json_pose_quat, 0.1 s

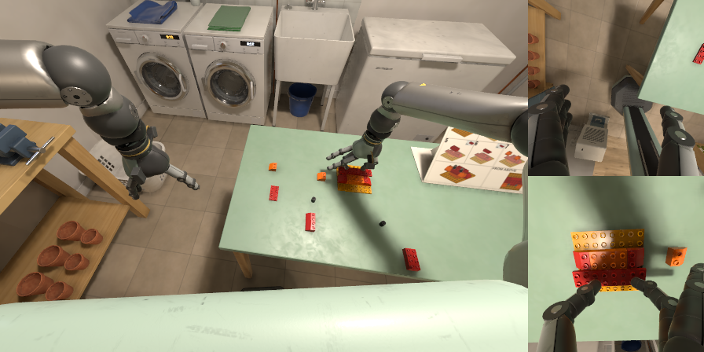R 587 -374 886, 1 0 -100, 14 99 0, 43, tips 0 -31 145, 23 102 130, 0 30 147, -23 102 129. L 421 241 1060, 0 0 -100, 0 -100 0, 126, tips 0 76 145, 23 -74 147, 0 -74 147, -23 -74 147. Base. Camera 126 -4 1530, 56 -2 -83, -4 -100 0
{"right": {"position": [0.587, -0.374, 0.886], "rotation": [0.005, 0.071, 0.997, 0.000], "gripper": 0.043, "thumb": [0.000, -0.031, 0.145], "index": [0.023, 0.102, 0.130], "middle": [0.000, 0.030, 0.147], "ring": [-0.023, 0.102, 0.129]}, "left": {"position": [0.421, 0.241, 1.060], "rotation": [0.000, -1.000, 0.000, 0.001], "gripper": 0.126, "thumb": [0.000, 0.076, 0.145], "index": [0.023, -0.074, 0.147], "middle": [0.000, -0.074, 0.147], "ring": [-0.023, -0.074, 0.147]}, "base": [0.000, 0.000, 0.000]}

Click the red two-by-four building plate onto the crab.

{"right": {"position": [0.578, -0.332, 0.893], "rotation": [0.005, -0.010, 1.000, 0.001], "gripper": 0.047, "thumb": [0.000, -0.033, 0.145], "index": [0.023, 0.103, 0.129], "middle": [0.000, 0.032, 0.147]}, "left": {"position": [0.422, 0.242, 1.059]}}
